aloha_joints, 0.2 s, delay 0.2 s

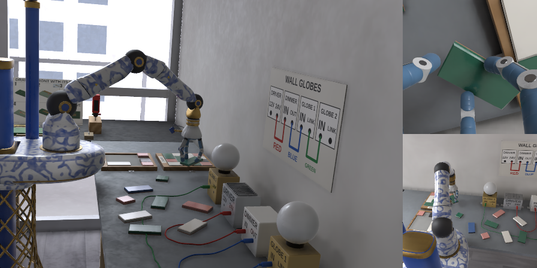R joints -15 52 -3 75 2 54 -26, 609 125 80, -2 -2 -100, 80 60 -3, 54, tips 0 -45 147, 26 12 150, -29 13 150. Torso joints 580. Base. Camera 114 -1829 638, 26 94 -22, 97 -25 8
[-0.264, 0.914, -0.059, 1.304, 0.043, 0.950, -0.446, 0.38, 0.000, -0.045, 0.147, 0.026, 0.012, 0.150, -0.029, 0.013, 0.150, 0.580, 0.000, 0.000, 0.000]

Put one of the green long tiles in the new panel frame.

[-0.344, 0.703, 0.035, 1.725, -0.062, 0.743, -0.645, 0.28, 0.000, -0.046, 0.147, 0.013, 0.010, 0.147, -0.015, 0.010, 0.147, 0.580, 0.000, 0.000, 0.000]
